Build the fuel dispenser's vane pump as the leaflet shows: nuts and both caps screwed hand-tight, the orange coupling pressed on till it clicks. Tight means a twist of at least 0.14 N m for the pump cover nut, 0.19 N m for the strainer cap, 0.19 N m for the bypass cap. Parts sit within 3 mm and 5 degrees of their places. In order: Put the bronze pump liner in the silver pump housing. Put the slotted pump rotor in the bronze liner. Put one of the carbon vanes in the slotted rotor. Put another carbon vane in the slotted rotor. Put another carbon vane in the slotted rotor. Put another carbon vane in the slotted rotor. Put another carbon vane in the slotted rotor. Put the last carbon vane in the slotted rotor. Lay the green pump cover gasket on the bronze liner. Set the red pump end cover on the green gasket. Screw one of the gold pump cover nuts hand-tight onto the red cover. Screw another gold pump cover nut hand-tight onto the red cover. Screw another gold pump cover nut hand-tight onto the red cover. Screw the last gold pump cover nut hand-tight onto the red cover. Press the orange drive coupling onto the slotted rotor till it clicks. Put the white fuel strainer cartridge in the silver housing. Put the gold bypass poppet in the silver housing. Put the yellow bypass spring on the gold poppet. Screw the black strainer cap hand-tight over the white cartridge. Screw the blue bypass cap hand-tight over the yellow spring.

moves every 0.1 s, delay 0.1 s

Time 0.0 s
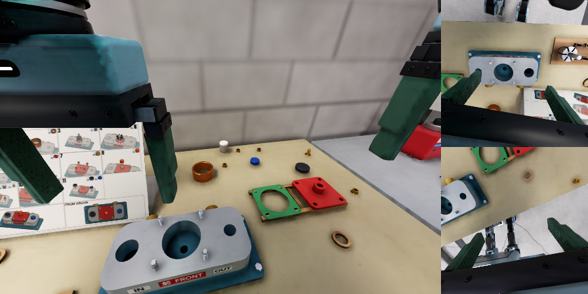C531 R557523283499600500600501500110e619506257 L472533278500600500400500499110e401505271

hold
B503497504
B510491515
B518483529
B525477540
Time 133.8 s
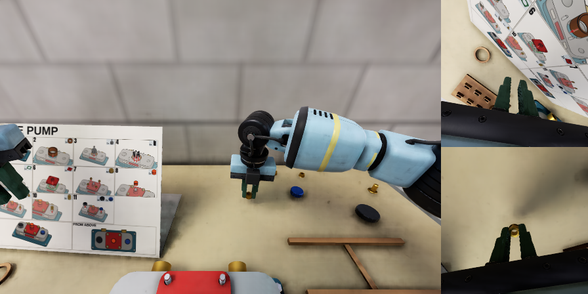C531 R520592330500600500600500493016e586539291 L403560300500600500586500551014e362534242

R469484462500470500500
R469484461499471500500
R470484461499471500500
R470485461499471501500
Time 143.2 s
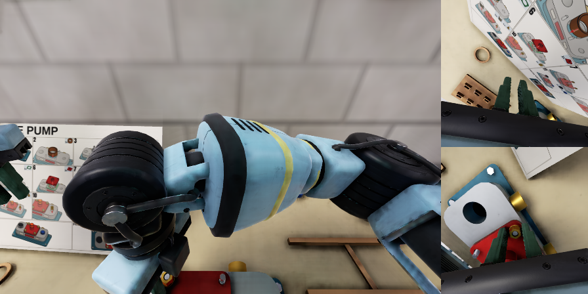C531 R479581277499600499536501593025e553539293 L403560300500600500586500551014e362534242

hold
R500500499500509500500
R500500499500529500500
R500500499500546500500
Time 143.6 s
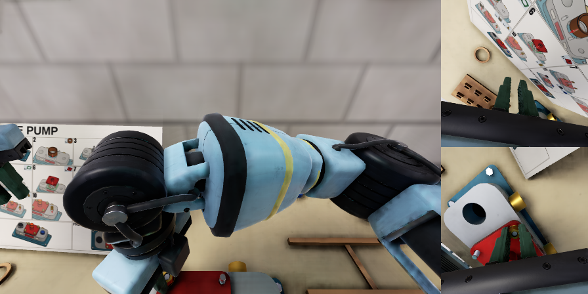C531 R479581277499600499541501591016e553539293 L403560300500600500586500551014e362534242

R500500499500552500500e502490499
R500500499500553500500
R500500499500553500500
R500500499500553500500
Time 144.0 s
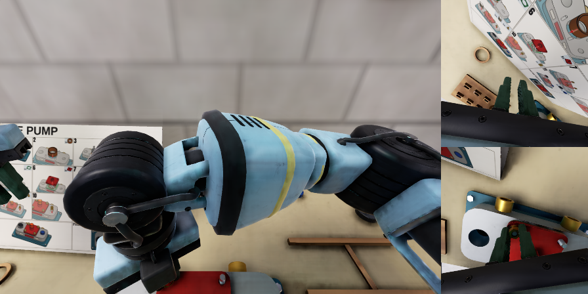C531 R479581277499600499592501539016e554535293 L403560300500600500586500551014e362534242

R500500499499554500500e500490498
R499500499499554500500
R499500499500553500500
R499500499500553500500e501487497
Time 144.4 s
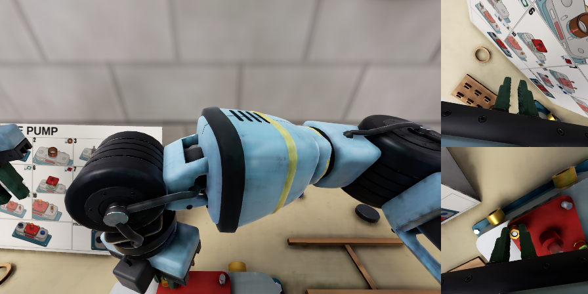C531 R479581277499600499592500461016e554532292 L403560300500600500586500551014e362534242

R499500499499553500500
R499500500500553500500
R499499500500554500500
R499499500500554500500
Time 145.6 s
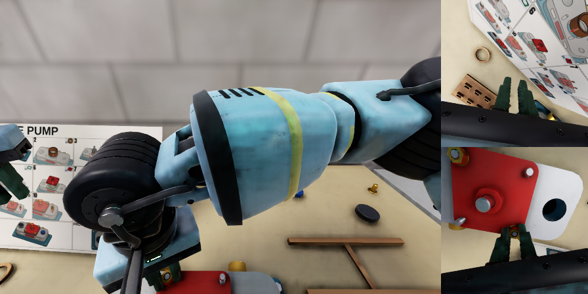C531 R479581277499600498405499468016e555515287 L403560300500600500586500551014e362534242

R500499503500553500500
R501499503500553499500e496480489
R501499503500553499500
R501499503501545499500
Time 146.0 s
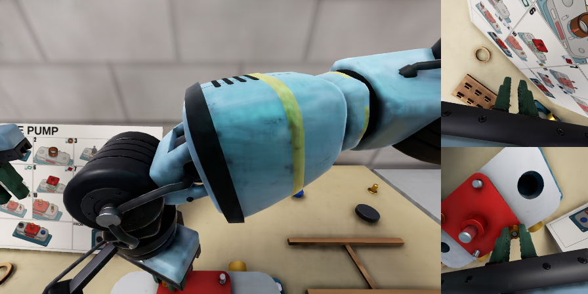C531 R479581277499600498411500546016e554508283 L403560300500600500586500551014e362534242

R501499503501524499500
hold
hold
R502499503501501499510
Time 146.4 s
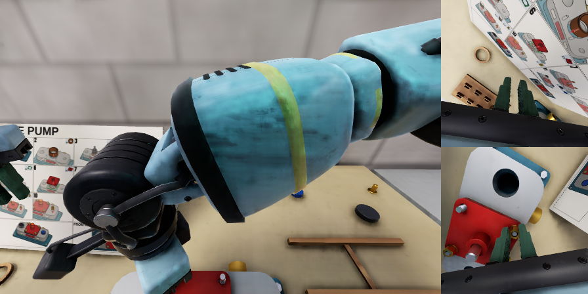C531 R479581277499600498437501578016e553504281 L403561300500600500586500551014e362534242

hold
R501499501
hold
R500500500500498500500
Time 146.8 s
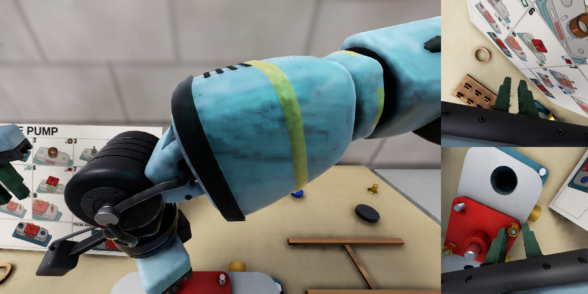C531 R479581277500600499438501579026e553504280 L403561300500600500586500551014e362534242

R499500499500481500500e504514509
R499500499500461500500e506525515
R500500500500450500500
R500500501500447500500
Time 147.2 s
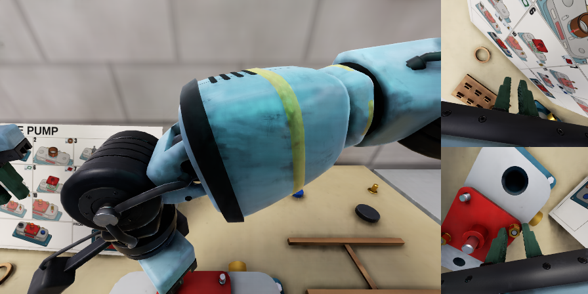C531 R479580277500600499418500557026e554509284 L403560300500600500586500551014e362534242

R500500500500447500500
R499500500500448500500
R500500500500447500500
R500501500500447500500
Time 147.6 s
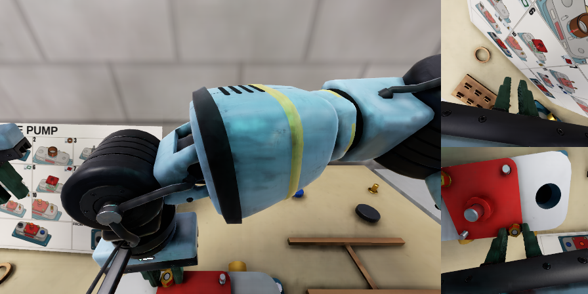C531 R479580277500600499402499480026e555517288 L403560300500600500586500551014e362534242

R500501499500448500500
R500500499500448500500e500511504
R500500500500447500500
R500500500500447500500
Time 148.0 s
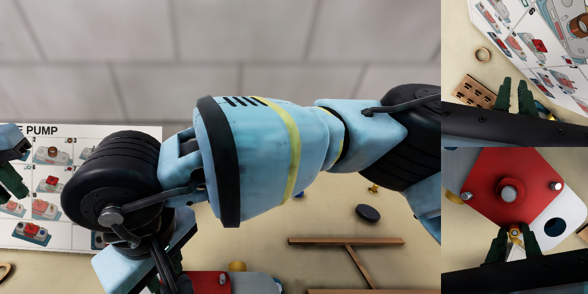C531 R479580277500600499446499416026e555523290 L403560300500600500586500551014e362534242

R499500500499448500500e500510503
R499500500499448500500e501503501
R500500500500447501500
R500500500500447501500
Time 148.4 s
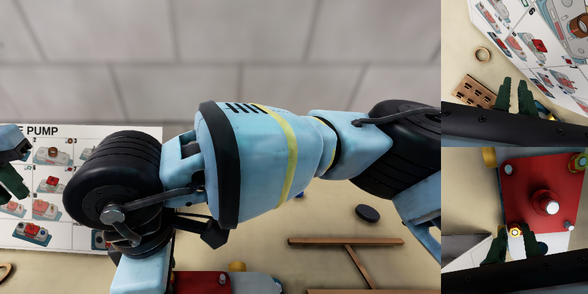C531 R479581277500600498523499403026e555527291 L403561300500600500586500551014e362534242

R500500500500447500500
R500500499500447500500
R500500500501447500500e498506501
R500500500500447500500
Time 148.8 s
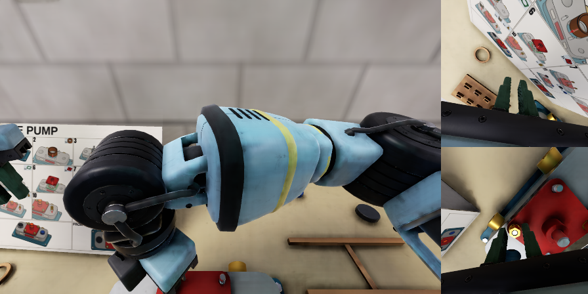C531 R479580277499600499587500450026e555532292 L403560300500600500586500551014e362534242

R500500500500447500500
R500500500500447500500
R500500500500448500500
R500500500500447500500
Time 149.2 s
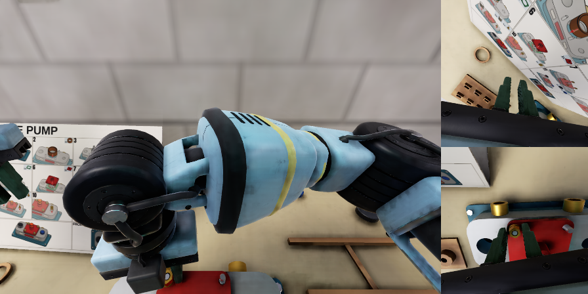C531 R479580277499600499596501528026e554535293 L403560300500600500586500551014e362534242

R499500500500447500500
R499500499500449500500e497503500
R500501499500465500500
R500500500500486500500
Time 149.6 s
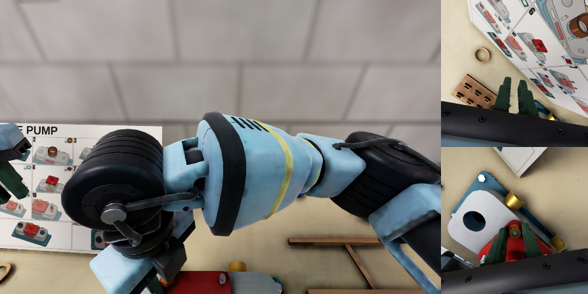C531 R479580277500600499548502588026e553538293 L403560300500600500586500551014e362534242

hold
R500500500500500500474
hold
hold
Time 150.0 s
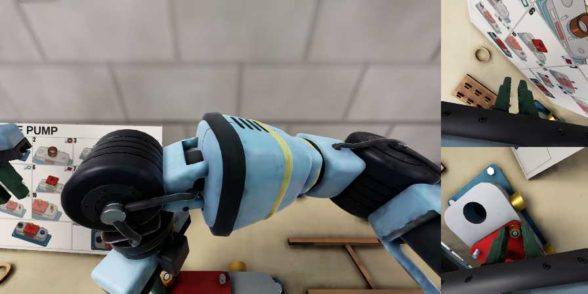C531 R479580277500600499536501593018e553538293 L403560300500600500586500551014e362534242

hold
R500500499500502500500
R500500499500519500500
R500500499500539500500
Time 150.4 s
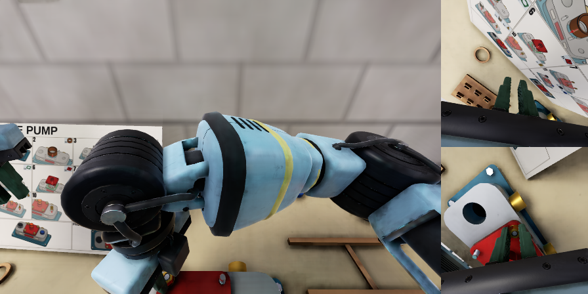C531 R479580277500600499541501591016e553538293 L403560300500600500586500551014e362534242

R500500499500550500500
R500500499500553500500
R500500499500553500500
R500500499500553500500e501489498
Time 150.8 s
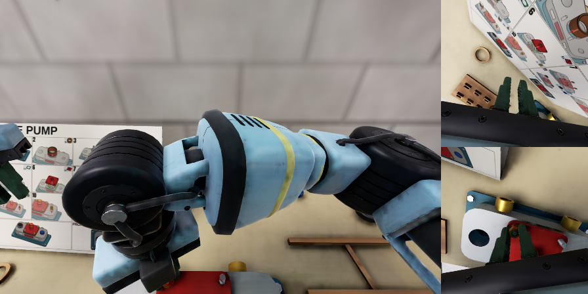C531 R479580277499600499592501540016e554536293 L403560300500600500586500551014e362534242

R500500499500554500500
R500500499500554500500
R499500499500554500500
R499500499500553500500
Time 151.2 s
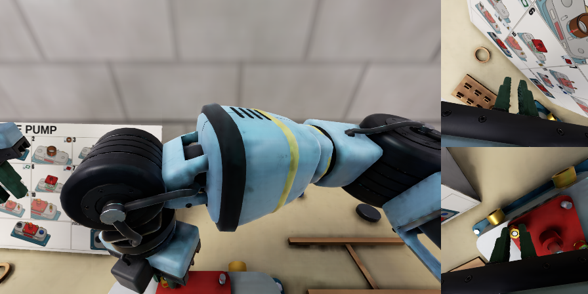C531 R479580277500600499592500461016e554532292 L403560300500600500586500551014e362534242

R499500499500553500500e500487497
R499500499500553500500
R499500500500554500500
R499500500500554500500
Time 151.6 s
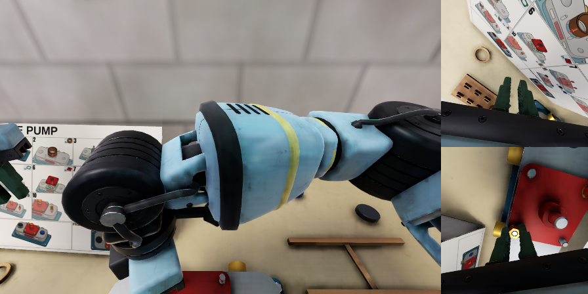C531 R479580277500600499536499407016e555527291 L403560300500600500586500551014e362534242

R499500500500553501500
R499500500500554500500e500487496
R499500501500553500500
R499500501500553500500e500483494
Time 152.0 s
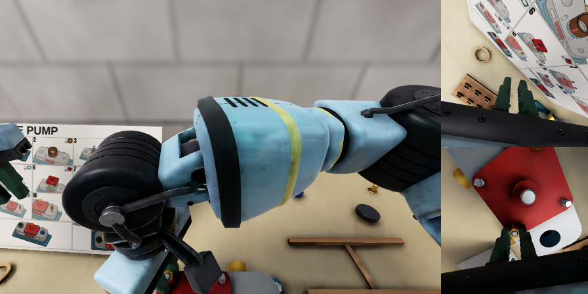C531 R479581277500600499457499410016e555523290 L403560300500600500586500551014e362534242

R499500502500554500500
R499500502500553500500
R499500502501553500500
R500500502501553500500
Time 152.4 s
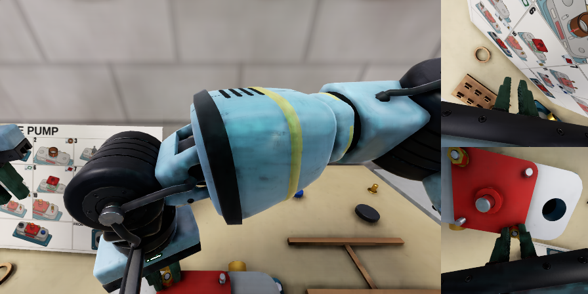C531 R479581277499600498405499468016e555516288 L403560300500600500586500551014e362534242

R500500503501553500500
R500500503500553499500e497481490
R501500503500553499500
R501499503501552499500
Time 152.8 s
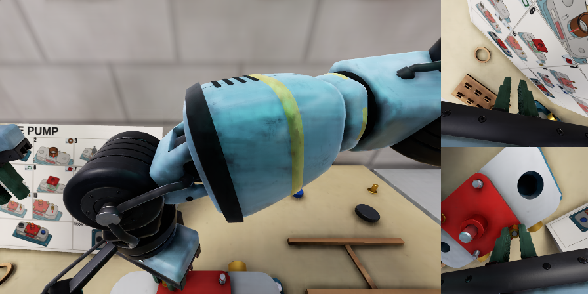C531 R479581277499600498411500546016e554510284 L403560300500600500586500551014e362534242

R501499503501535499500
R502499503501514499500
hold
hold
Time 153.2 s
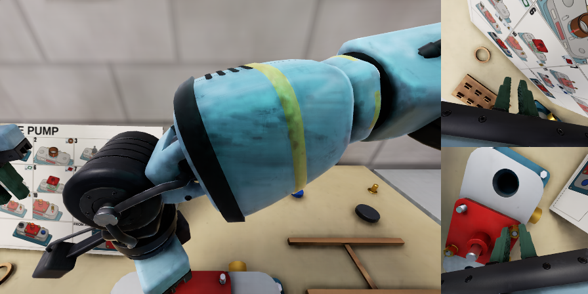C531 R479581277499600498438501578016e553505281 L403561300500600500586500551014e362534242

R502499503501500500510
hold
hold
hold
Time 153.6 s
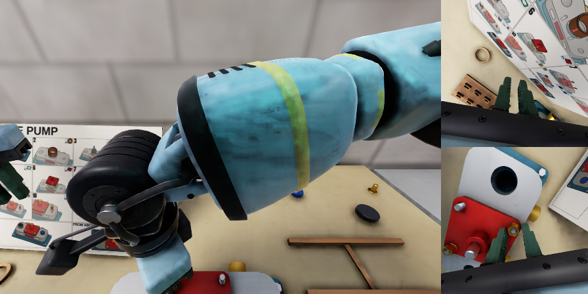C531 R479581277499600499438500578026e553504281 L403561300500600500586500551014e362534242

R499500499500492499500
R500500499500473499500
R500501500500456500500
R500501500500451501500
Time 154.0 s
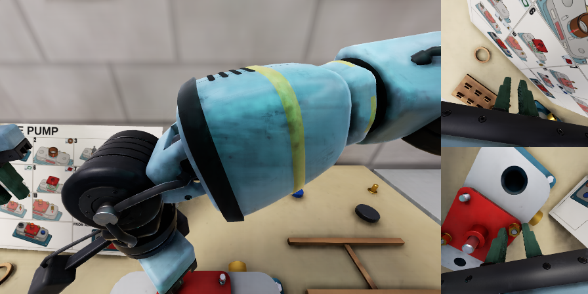C531 R479581277500600499419501558026e553506282 L403561300500600500586500551014e362534242

R500500500500451500500
R500500500500450500500
R499500500500449500500
R499500500500450500500
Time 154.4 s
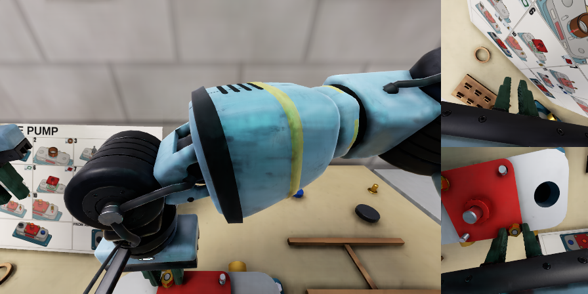C531 R479581277499600499401499486026e555514286 L403561300500600500586500551014e362534242

R500500500500451500500e501512505
R500500500500451500500
R500500500500450501500
R500500499500450501500
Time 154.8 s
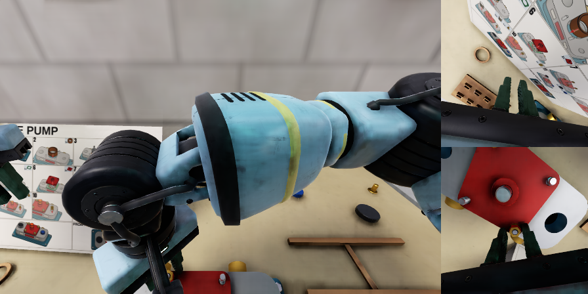C531 R479580277500600499438499422026e555520289 L403560300500600500586500551014e362534242

R500500500500450500500
R499500500500450500500e499510503
R499500500500450500500
R500500499500450500500
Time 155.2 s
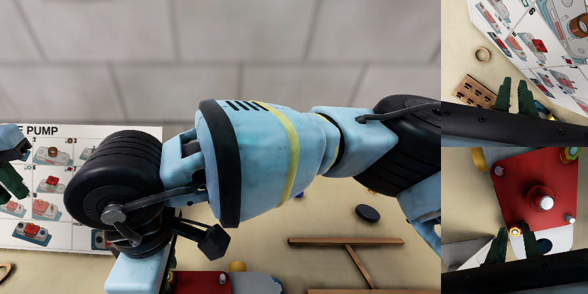C531 R479580277499600499509499400026e555525291 L403560300500600500586500551014e362534242

R500500499500450500500
R500501500500450500500
R500500500500450500500e501508502
R500500500500450500500
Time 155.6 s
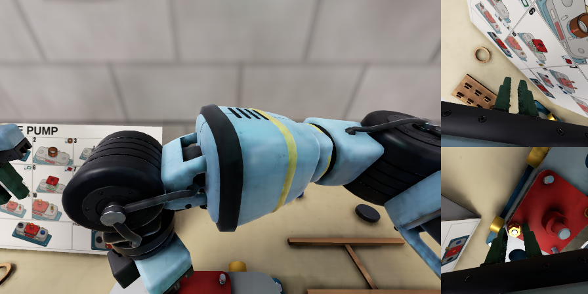C531 R479581277500600499575499434026e554530292 L403560300500600500586500551014e362534242

R500500500500450500500
R500500500500450500500
R500500500500458500500
R500500500500477500500
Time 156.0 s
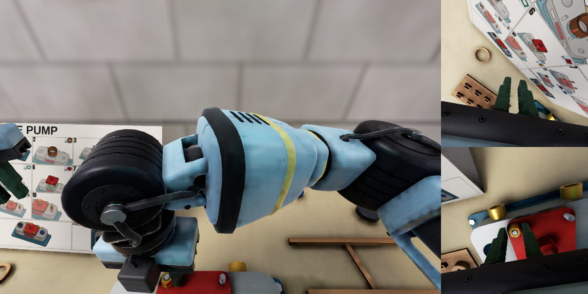C531 R479580277500600499600500503026e554534293 L403560300500600500586500551014e362534242

hold
hold
R500500500500500500474
hold
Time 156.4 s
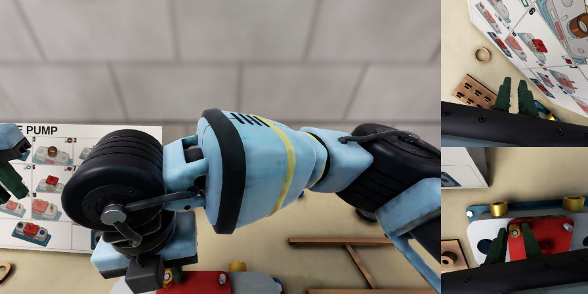C531 R479580277500600499599501515025e554535293 L403560300500600500586500551014e362534242

hold
hold
R499500500500509500500
R499500500500530500500e502493499
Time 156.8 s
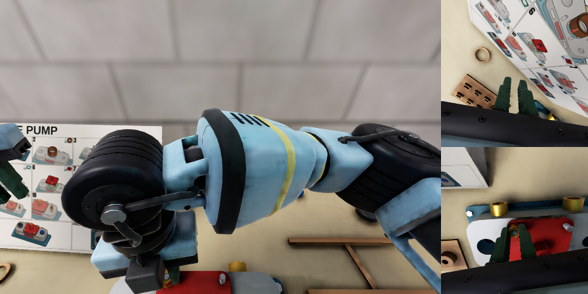C531 R479580277500600499599500514016e554535293 L403560300500600500586500551014e362534242

R499500500500547500500
R499500500500553500500
R499500500500554500500
R499500500500554500500e501486497
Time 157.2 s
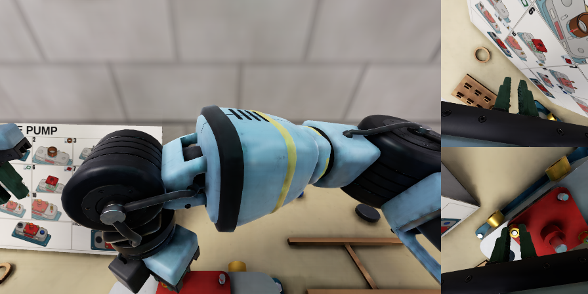C531 R479580277500600499585500447016e554532292 L403560300500600500586500551014e362534242

R499500500500554500500
R499500500500554500500
R499500500500554500500
R499500500500554500500
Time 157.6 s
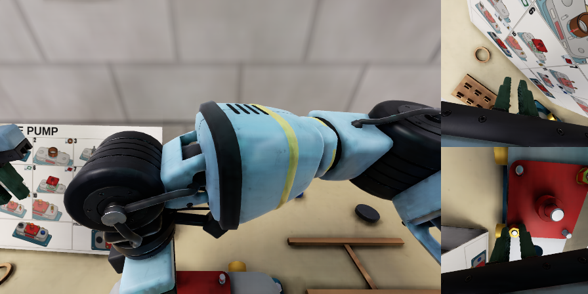C531 R479581277499600499519499402016e555527291 L403561300500600500586500551014e362534242

R499500501500553500500
R500500501500554500500e500485495
R500500501500554500500
R500500501500554500500
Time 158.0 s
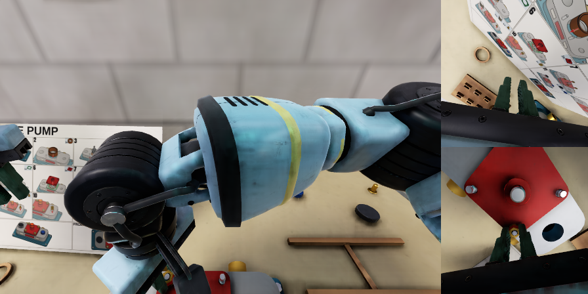C531 R479581277499600499442498419016e555522290 L403560300500600500586500551014e362534242

R500500501500554499500
R500500501500554499500e497482492
R500500501500554500500
R500500502501555500500
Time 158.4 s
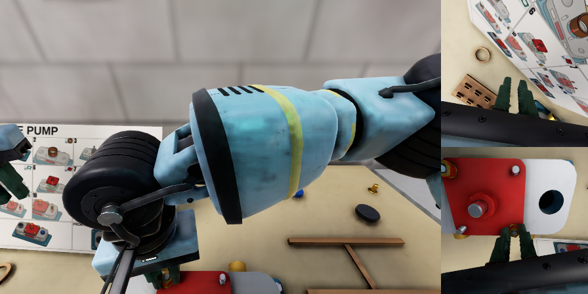C531 R479581277499600498401499487016e555515287 L403560300500600500586500551014e362534242

R500500502500546499500
R500500501500526500500
hold
hold
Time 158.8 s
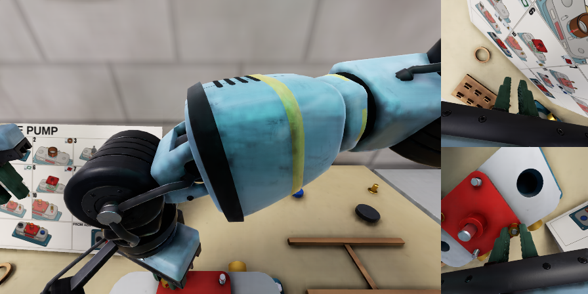C531 R479581277499600499408500538018e554510284 L403560300500600500586500551014e362534242

hold
hold
R500500500500501500510
R500500500500501500508
hold
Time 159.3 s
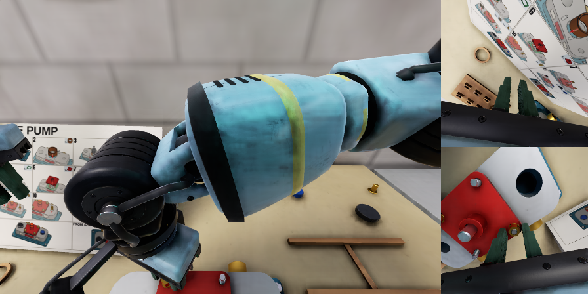C531 R479581277499600499408500539028e554510284 L403560300500600500586500551014e362534242

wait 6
R500500499
hold
hold
R500492500
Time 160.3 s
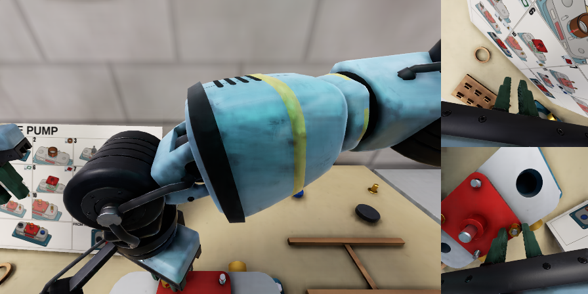C531 R479581277499600499408500539026e554510284 L403560300500600500586500551014e362534242

R502484502500498500508
R510478509500490499500
R520476518500481499500
R530483527500475500500
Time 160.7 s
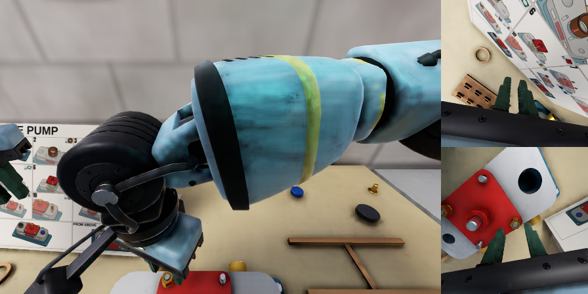C531 R481574279500600499406500533034e557508284 L403560300500600500586500551014e362534242

R538492533500472500500
R542499536500471499500
R542503536500471499500
R541505536500472499500
